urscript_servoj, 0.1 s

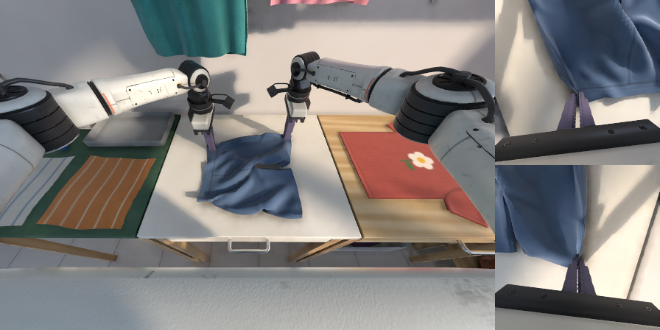R joints 87 12 -103 43 -82 79 -59, 620 -156 815, 0 0 -100, 100 -1 0, 3. L joints 84 21 -94 67 -93 82 -44, 566 134 816, 0 0 -100, -100 1 0, 8. Torso joints 324. Base. Head 0 54. Camera 142 0 1283, 58 0 -81, 0 -100 0
servoj([1.5192, 0.2145, -1.7892, 0.7511, -1.4352, 1.3788, -1.0367]) # right
rq_move(248) # right
servoj([1.4649, 0.3680, -1.6401, 1.1655, -1.6232, 1.4316, -0.7755]) # left
rq_move(238) # left
set_torso([0.324])
set_base([0.000, 0.000, 0.0000])
set_head([0.0002, 0.9512])

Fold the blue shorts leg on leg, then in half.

servoj([1.5161, 0.2133, -1.7897, 0.7488, -1.4360, 1.3762, -1.0377]) # right
rq_move(255) # right
servoj([1.4622, 0.3666, -1.6421, 1.1614, -1.6245, 1.4304, -0.7774]) # left
rq_move(239) # left
